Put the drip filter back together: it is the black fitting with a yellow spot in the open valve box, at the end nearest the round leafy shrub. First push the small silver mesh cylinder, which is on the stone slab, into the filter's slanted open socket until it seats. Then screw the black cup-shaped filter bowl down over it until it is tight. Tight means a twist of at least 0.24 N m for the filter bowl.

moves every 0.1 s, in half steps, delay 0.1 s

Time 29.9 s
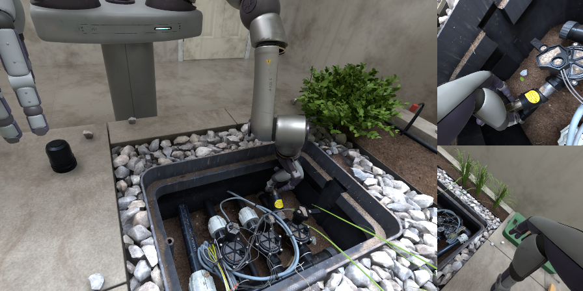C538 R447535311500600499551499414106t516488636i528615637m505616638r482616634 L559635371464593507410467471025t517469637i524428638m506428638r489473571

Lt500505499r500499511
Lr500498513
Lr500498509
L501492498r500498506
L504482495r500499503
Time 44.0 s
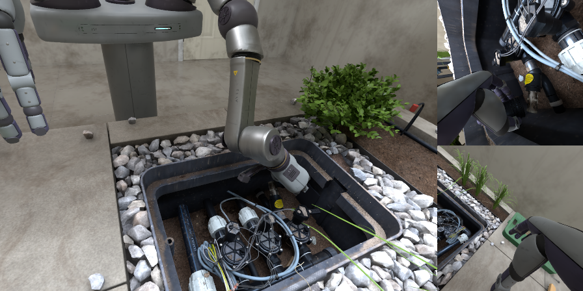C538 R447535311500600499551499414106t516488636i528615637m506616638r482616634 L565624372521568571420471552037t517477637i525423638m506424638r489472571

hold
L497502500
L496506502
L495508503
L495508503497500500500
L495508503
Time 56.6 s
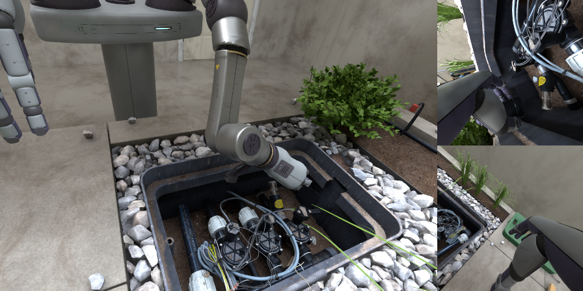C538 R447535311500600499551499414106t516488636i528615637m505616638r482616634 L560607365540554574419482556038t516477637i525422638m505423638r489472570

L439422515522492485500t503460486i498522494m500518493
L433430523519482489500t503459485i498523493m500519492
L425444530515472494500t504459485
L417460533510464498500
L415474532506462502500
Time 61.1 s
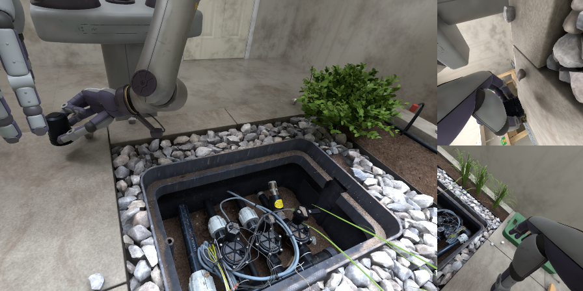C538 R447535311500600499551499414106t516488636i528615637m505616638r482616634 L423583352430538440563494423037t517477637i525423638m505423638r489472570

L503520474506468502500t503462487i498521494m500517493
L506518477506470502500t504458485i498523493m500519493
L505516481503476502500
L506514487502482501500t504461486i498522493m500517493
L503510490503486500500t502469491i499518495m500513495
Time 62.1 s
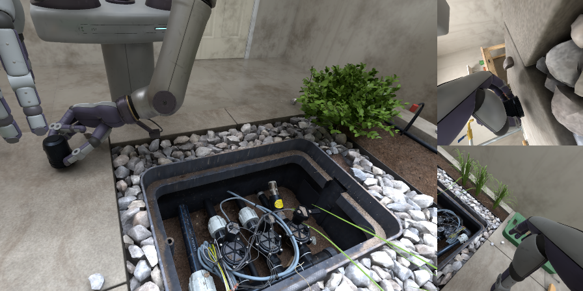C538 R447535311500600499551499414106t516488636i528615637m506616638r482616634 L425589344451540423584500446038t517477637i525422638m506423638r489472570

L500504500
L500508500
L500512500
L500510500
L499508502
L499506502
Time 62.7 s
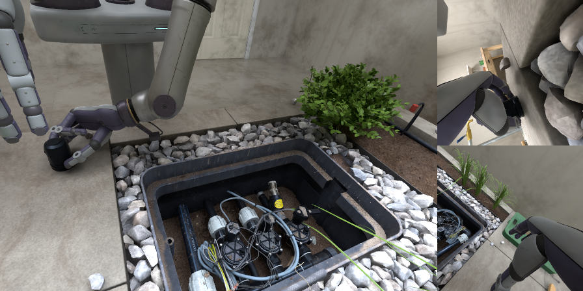C538 R447535311500600499551499414106t516488636i528615637m505616638r482616634 L425591344451540423584500446038t517477637i525422638m505423638r489472570

L500506500
hold
L500502500
L500500500t502464488i498520494m500516493
hold
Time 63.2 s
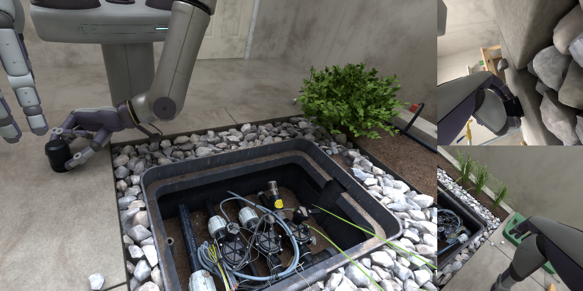C538 R447535311500600499551499414106t516488636i528615637m506616638r482616634 L425592345451540423584500446038t517477637i525422638m506423638r489472570

hold
Lm500516494
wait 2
Lt501480495i499511497m500509497
Lt500498500i500501500m500501500
Lt500501500i500499500m500499500
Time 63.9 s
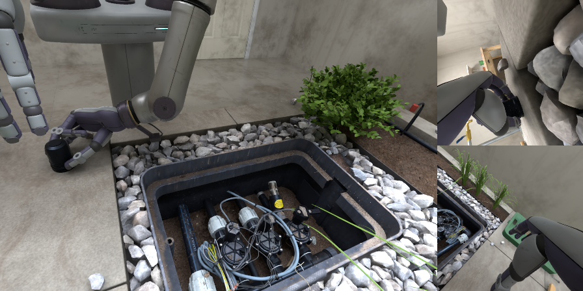C538 R447535311500600499551499414106t516488636i528615637m506616638r482616634 L425592345451540423584500446039t516478637i525422638m505423638r489472570

Lt500501500i500498500m500498500
Lt500501500i500498500m500498500
Lt500502500i500498500m500498500
Lt500507500i501493500m500493500r500500506
Li501492500m500492500r500499510
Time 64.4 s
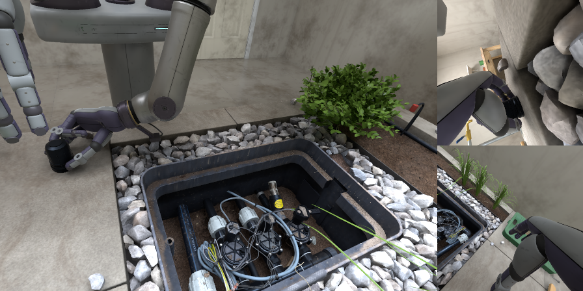C538 R447535311500600499551499414106t516488636i528615637m506616638r482616634 L425592345451540423584500446047t516482637i525418638m505418638r489472571

Lt500504500i501495500r500499512
Li500498500r500498510
Lt501499500r500498508
hold
L503496505t500501500i500498500m500498500r500499503
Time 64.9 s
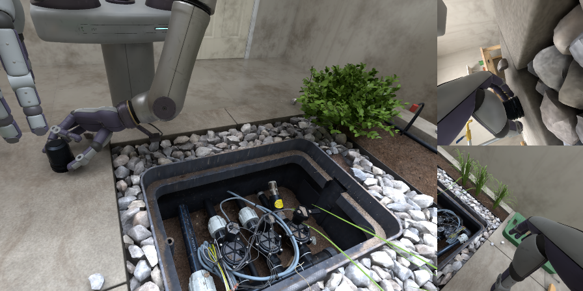C538 R447535311500600499551499414106t516488636i528615637m506616638r482616634 L425592345451540423584500446056t516485637i526412638m506412638r489470587

L510490513t500502500
L519482528
L528472545
L541468545498504499500
L550474524492512494500
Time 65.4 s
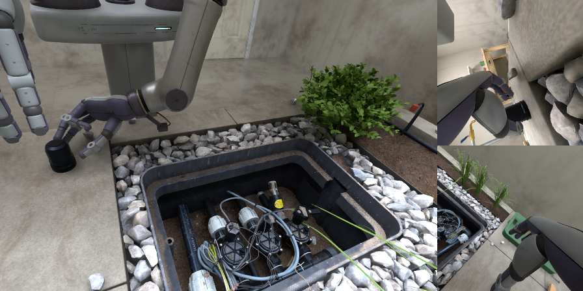C538 R447535311500600499551499414106t516488636i528615637m505616638r482616634 L431586353450540423584499446060t516487637i526411638m506410638r489469588

L557480505488518490500
L562486496484520485500
L565490493481520479500t500494500i500505500m500505500
L564494490480520477500t500489500i499511500m500511500
L564496490482520475500t500495500i500502500m500502500
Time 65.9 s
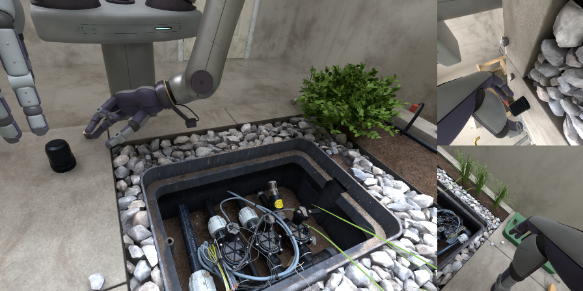C538 R447535311500600499551499414106t516488636i528615637m505616638r482616634 L448582353443536427571478433050t516482637i526415638m505415638r489469588

L567498490483520473500t501483497i499508499m500508498r500501497
L566498488484520475500t500498500i500504500m500504500r500500501
L566500488484520475500t500498500r500500501
L564500490484520475500t500496500i500504500m500503500r500500501
L564500490483520476500t502478495i499511498m500510497r500501496
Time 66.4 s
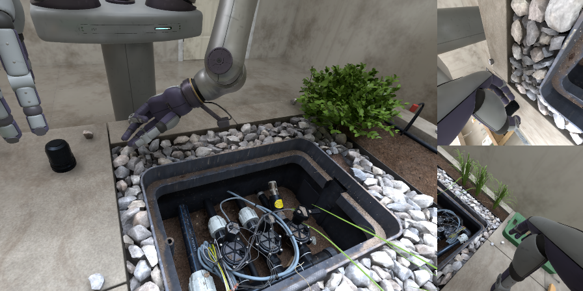C538 R447535311500600499551499414106t516488636i528615637m505616638r482616634 L466582351438539432549452427035t517474636i525422638m505422638r489470588

L567500490484522475500t500501500i500499500m500501500r500499500
L567502490486522473500i500497500m500498501r500499501
L567502490486520473500
L566504491487520474500
L566504494489522476500m500499500
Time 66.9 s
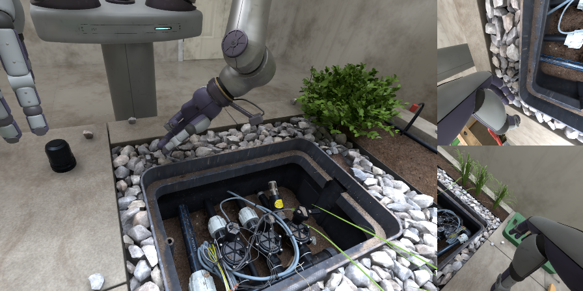C538 R447535311500600499551499414106t516488636i528615637m505616638r482616634 L482582349434544439523435428035t517474636i525423638m505423638r489469588

L568504495490524474500
L566508494492524475500
L565512496493524477500
L565516498494526475500
L564518500496526473500
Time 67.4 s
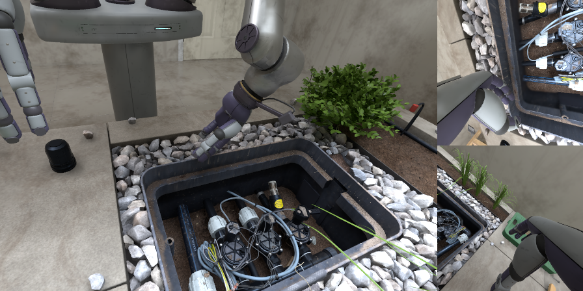C538 R447535311500600499551499414106t516488636i528615637m506616638r482616634 L503586348432556452487427433036t516475636i525422638m506422638r489469588

L564522503497526475500
L563528507499526476500
L562532509500526474500
L559534509500526474500
L558536511502526476500
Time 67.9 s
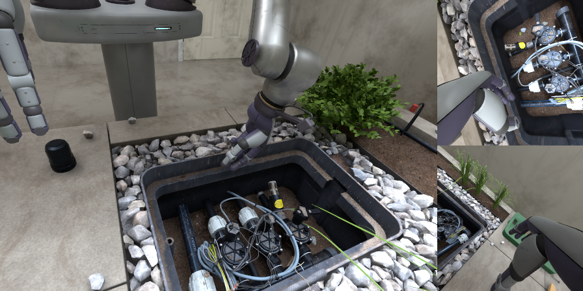C538 R447535311500600499551499414106t516488636i528615637m505616638r482616634 L520593351437571468454433441036t516475636i525422638m506422638r489469588

L557538512502526476500
L554538513503526477500
L551540513503528477500
L551540513505528478500
L552540516505528481500
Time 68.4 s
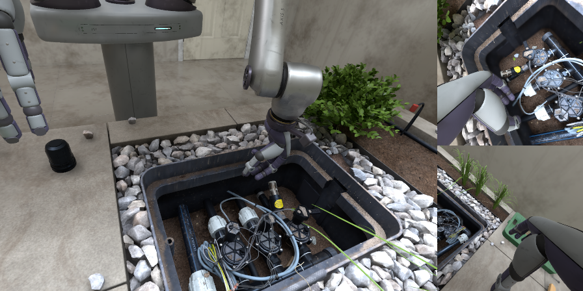C538 R447535311500600499551499414106t516488636i528615637m506616638r482616634 L536604355447584486428447455036t516475636i525422638m506422638r489469588

L555542518506530479500
L558546521507530478500
L559552522509524479500
L557556528512516482500
L552554531514510483500
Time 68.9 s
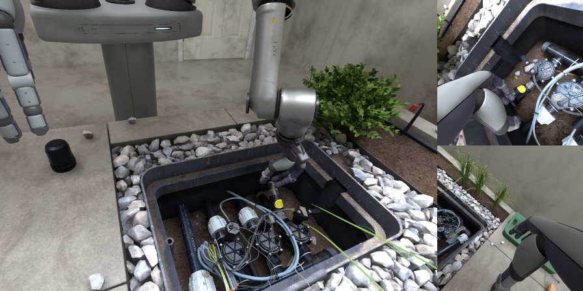C538 R447535311500600499551499414106t516488636i528615637m506616638r482616634 L553617362462592505411465471036t516475636i525422638m506422638r489469588

L542550531510506488500
L530542527506504492500
L521534519504504495500
L513522513
L505510507
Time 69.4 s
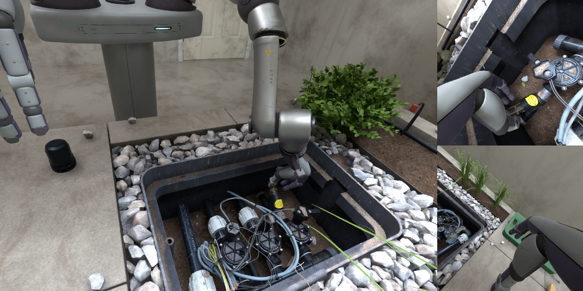C538 R447535311500600499551499414106t516488636i528615637m506616638r482616634 L561627368468594512408472473036t516475636i525422638m505422638r489469588

L502502501
hold
hold
L496512505
L495524509i500499500
L494526511t500496500i500501500m500502500r500501499
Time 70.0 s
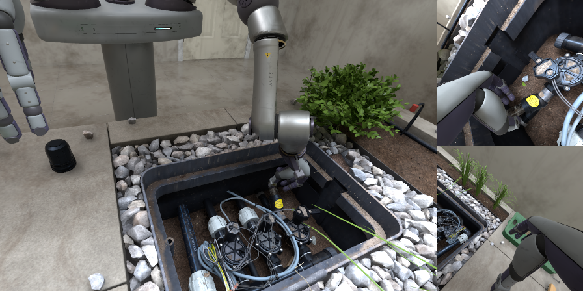C538 R447535311500600499551499414106t516488636i528615637m505616638r482616634 L561629369468594512408472473036t516475636i525422638m506422638r489469588

L494522508t500499500m500501500r500500501
L496518505t500495499i500502500m500503499r500501499
L498514506t500501500i500500501m500499500r500500501
L499508504m500499500
hold
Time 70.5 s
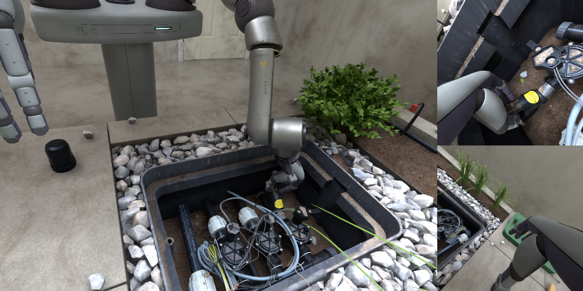C538 R447535311500600499551499414106t516488636i528615637m506616638r482616634 L559634371468594512408472473031t517471636i525424638m506424637r489470588

hold
Lt500499500i500505499m500502500
Lt500496500i499507499m500504500
Lm500504500
Li500505500m500504500
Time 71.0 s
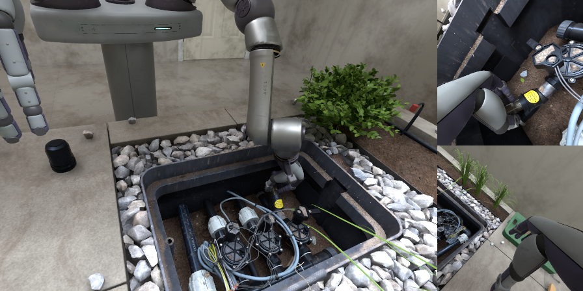C538 R447535311500600499551499414106t516488636i528615637m506616638r482616634 L559635371468594512408472473026t517470636i524429638m506426638r489470588

Lt500497500i500504500m500504500
Li500504500m500504500
Lt500497500i500499500m500504500
Lt500502500i500499500m500504500
Lm500505500
Lt501492499i500505499m500503499r500500498
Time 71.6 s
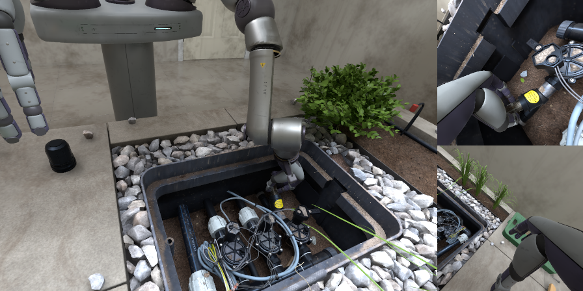C538 R447535311500600499551499414106t516488636i528615637m506616638r482616634 L560635371468594512408472473022t517470637i524430638m506432638r489470588

Lt501482495i499510497m500507496r500501495
Lt502476492i499513496m500510494
Lr500501495
Lt502478493i499512496m500511495r500501495
Lr500501495
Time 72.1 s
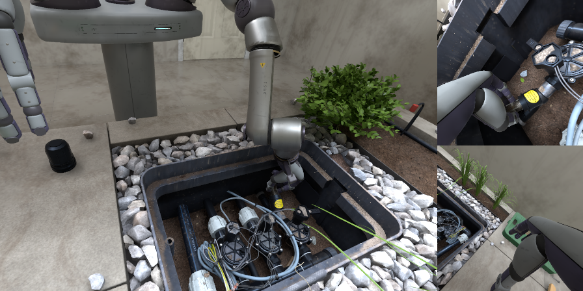C538 R447535311500600499551499414106t516488636i528615637m505616638r482616634 L559635371468594512408472473018t517466636i524432638m506432637r489471582

Lr500501495
Lr500501495
Lr500501495
Lr500500495
L499498502r500500495
